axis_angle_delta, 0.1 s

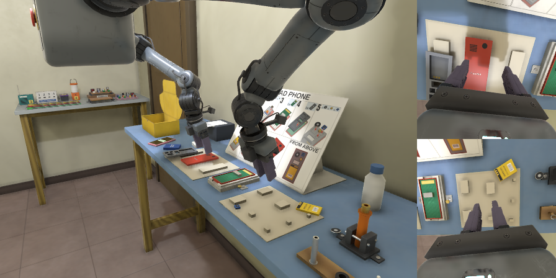R 401 -209 1051, 39 4 -92, 10 -100 0, 26. L 435 215 998, 27 -1 -96, -6 -100 0, 76. Base. Camera -99 -756 1382, 47 83 -30, 86 -50 -2

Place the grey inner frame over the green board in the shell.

right position: 0.0 0.0 0.0; rotation: -0.99 -0.02 -0.10 0.1
left position: -0.5 5.1 0.0; rotation: 0.01 0.98 -0.22 2.5
base: 0.0 0.0 0.0
